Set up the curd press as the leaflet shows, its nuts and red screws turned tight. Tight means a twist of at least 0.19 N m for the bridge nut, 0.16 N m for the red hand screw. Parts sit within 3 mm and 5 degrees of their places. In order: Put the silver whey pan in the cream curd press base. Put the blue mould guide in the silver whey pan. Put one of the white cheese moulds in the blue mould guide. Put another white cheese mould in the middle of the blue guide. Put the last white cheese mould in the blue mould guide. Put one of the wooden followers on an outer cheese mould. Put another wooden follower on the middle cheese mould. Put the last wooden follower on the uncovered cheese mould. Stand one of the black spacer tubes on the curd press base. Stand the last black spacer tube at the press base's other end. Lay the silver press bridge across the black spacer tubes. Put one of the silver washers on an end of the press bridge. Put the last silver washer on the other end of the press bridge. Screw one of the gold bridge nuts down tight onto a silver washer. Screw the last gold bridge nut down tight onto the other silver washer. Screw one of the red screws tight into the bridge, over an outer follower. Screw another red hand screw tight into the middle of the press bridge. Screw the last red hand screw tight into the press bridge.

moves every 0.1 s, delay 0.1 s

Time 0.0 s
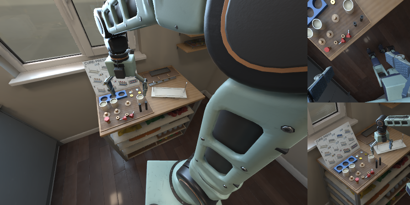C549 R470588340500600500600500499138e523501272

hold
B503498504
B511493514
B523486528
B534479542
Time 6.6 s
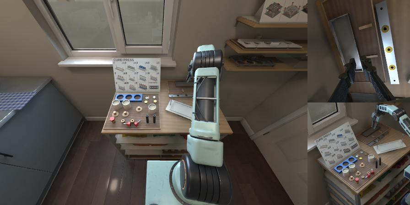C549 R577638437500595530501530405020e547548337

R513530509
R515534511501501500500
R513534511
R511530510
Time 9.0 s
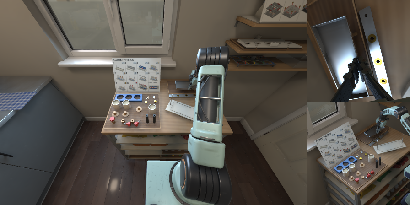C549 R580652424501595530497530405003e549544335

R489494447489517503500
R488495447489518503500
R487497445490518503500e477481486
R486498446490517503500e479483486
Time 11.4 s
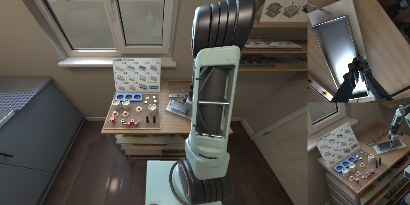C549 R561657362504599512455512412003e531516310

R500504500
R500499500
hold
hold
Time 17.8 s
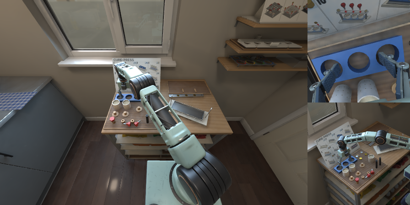C549 R444663408500600501600500499110e488572334

hold
R500499501500500500474
hold
R500500500
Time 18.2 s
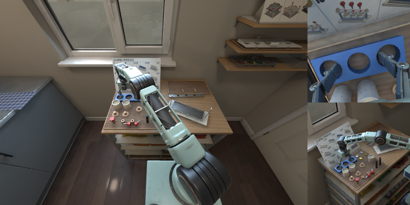C549 R444663408500600501600500499108e488572334

hold
hold
hold
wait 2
R500487500500501500500
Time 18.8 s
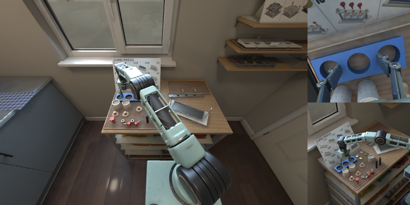C549 R444663408500600501600500499092e488572334

R501472500
R506457498500502500500
R514451496500503500500
R523452493500503500500
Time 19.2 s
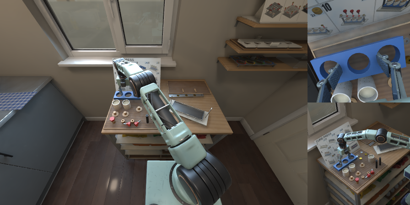C549 R445653408500600501600500498092e489565333

R532457490499503500500
R540465488499504500500
R545471487499506500500
R547478485499505500500
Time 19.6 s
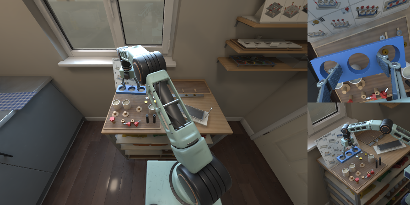C549 R458635404500600501600500492092e498544327

R550481485499504499500
R551483485499504499500
R550485485499504499500
R551485485500504500500
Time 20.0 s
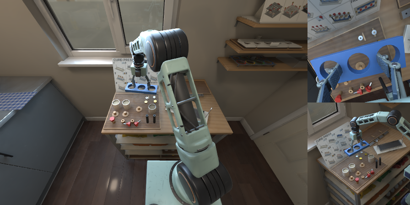C549 R479626398500600501599501485092e509528319

R550485485500504500500
R550485485499504499500
R549485485499503499500
R550485485499503500500
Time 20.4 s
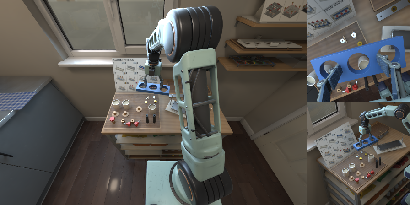C549 R501620391500600501598501480092e519518310

R550485485500504500500
R549485485500504499500
R550485485499504499500
R550485485499504500500
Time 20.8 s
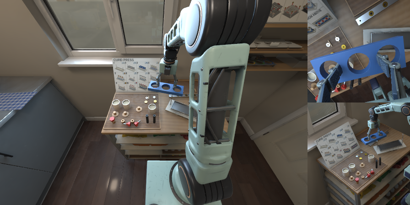C549 R523614384500600502597501474092e527511302

R551486486499504500500
R551491484500505499500
R550498484500505499500
R547511486500505500500
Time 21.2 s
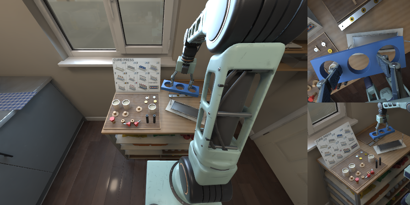C549 R545609378500600501595501468092e534508295

R541524488499505500500
R531538491499505499500
R519546494500505499500
R509551497501504499500
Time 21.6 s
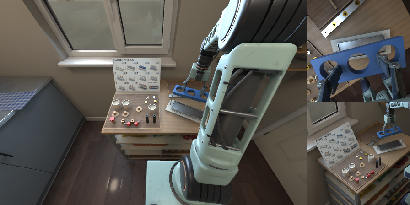C549 R563619372499600500592501461092e539509298

R503553499501504500500
R500550500500503500500
R499545499500503500500
R500533500
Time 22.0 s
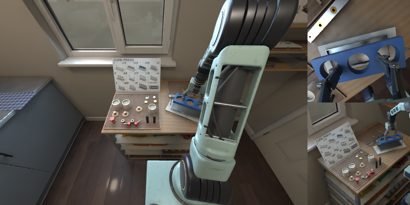C549 R566641372500600500590500456092e541515308

R500522499
R499510500
R499503500
hold
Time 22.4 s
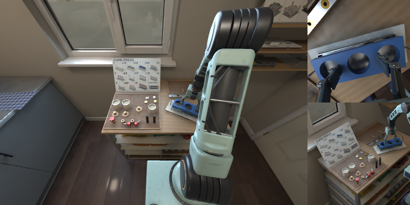C549 R566652371500600501589501455092e543520314

hold
R499500500501500499500
R499501501503500498500
R498503501504501498500
R499504501503501499500
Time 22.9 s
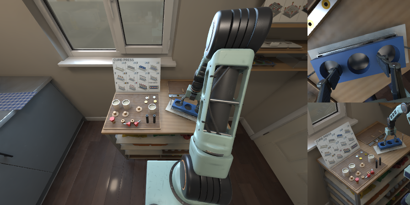C549 R565653372501600503589500455092e542519314

R500504501502500499500
R500504500
R500503498
R501501496
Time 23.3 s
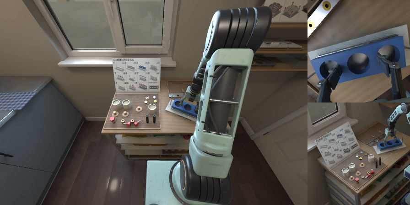C549 R565655372503600506589500454092e541519314

R501501497498500500500
R501503499495500500500
R500504500
R500505500498500500500
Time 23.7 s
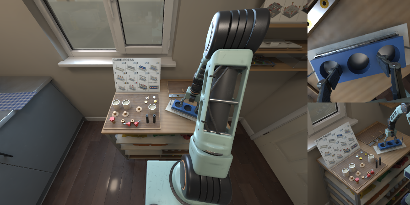C549 R566656371502600503589499454092e542520315

R499504500
R499505501
R499505501
R500505501
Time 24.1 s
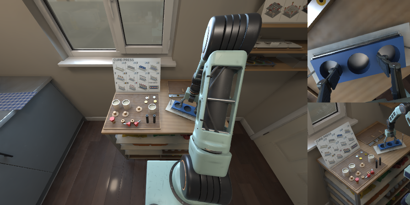C549 R565658371502600501589498454092e542522317

hold
R500502500
hold
hold
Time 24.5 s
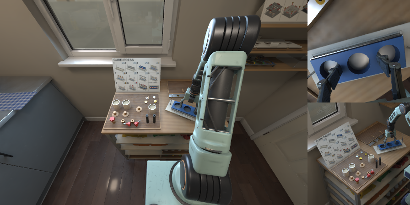C549 R565659372501600501589500454092e543523318

hold
R501501500
hold
R501501501
hold
R501501500
hold
R500500500500500500500
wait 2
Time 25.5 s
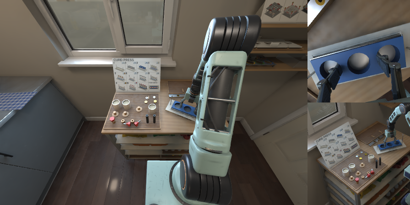C549 R566659372501600502589500454092e543523318

hold
R500500500500500500514
hold
hold
hold
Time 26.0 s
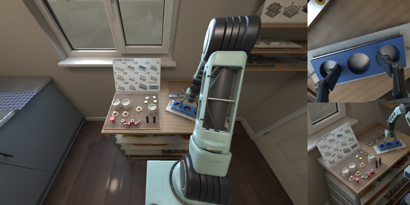C549 R566659372501600502589500454104e543523318

hold
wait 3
R499488500
R494477500500501499472
R477474500
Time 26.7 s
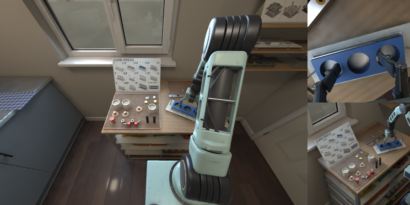C549 R565657372501600501589500454106e542522317

R460478500499500500500
R451480501
R449481501
R449483501500500501500
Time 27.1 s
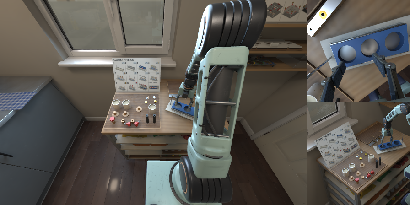C549 R551647372502600501589499454078e534516310

R448484501
R448486500499500501500
R448488501
R446492501
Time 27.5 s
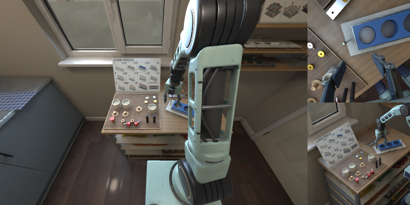C549 R525639372501600501589499454078e523513304

R447495501
R449499501500500501500
R454504501
R469509501
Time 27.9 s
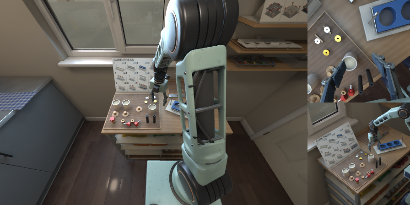C549 R505637373501600501589499454078e517514304

R484512500
R495508500
R500504500500500501500
R501501500
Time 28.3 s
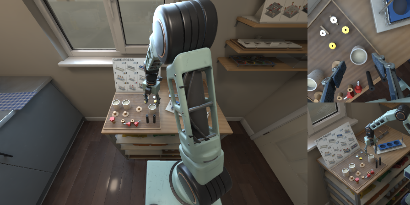C549 R496641373501600501589500454078e512516306

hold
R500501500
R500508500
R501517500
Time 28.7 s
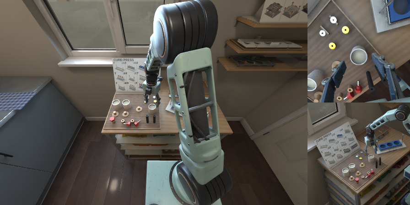C549 R496642373500600501589500454078e513516306

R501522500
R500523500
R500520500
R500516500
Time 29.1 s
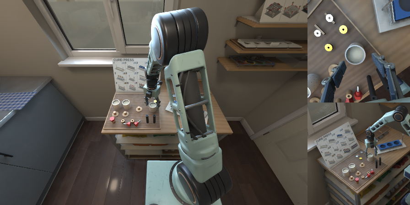C549 R497650373500600500589500454078e511520311

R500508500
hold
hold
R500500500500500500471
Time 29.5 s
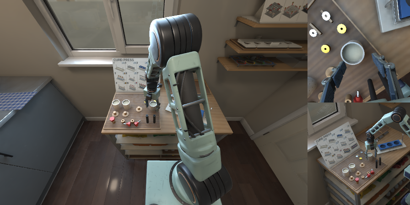C549 R497655373500600500589500454078e511522313

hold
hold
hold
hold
